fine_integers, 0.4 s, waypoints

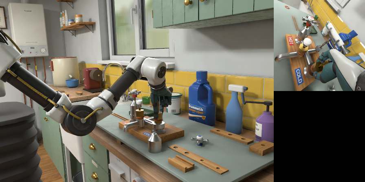R 580 -262 148, 0 0 -100, 84 54 1, 30, tips 16 23 124, 24 69 125, 6 68 125, -10 40 64, -21 39 58. Base. Camera -80 -934 416, 63 76 -18, 77 -64 -4
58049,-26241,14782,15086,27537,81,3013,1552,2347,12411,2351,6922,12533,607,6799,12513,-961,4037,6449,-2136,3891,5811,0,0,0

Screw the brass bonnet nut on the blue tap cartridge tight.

58046,-26203,14794,21689,22736,79,1360,1719,4712,11732,2275,5800,12221,613,5693,12114,-961,4038,6149,-2036,3991,5511,0,1,3
